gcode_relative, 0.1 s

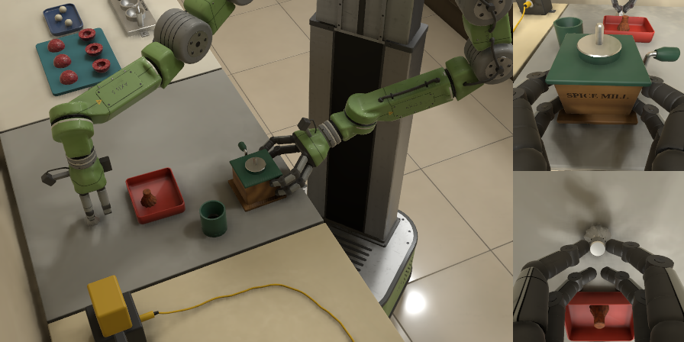R 607 -326 855, 0 0 -100, -62 -78 0, 16, tips 19 -17 147, 18 16 147, -18 10 147, -18 -10 147. L 342 -35 863, 76 -55 -34, -59 -81 -1, 77, tips 18 46 146, 18 -47 146, -18 -47 146, -18 46 146. Base. Camera 1300 529 2002, -60 -37 -71, -50 87 -4

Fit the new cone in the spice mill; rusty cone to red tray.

T1 G91 G1 X0.0 Y0.0 Z0.0 A0.0 B0.0 C0.0 S14.2
T1 M100 (middle) 0.0 -1.4 0.0
T1 M100 (ring) 0.0 1.4 0.0
T2 G91 G1 X0.0 Y0.0 Z0.0 A0.0 B0.0 C0.0 S62.1
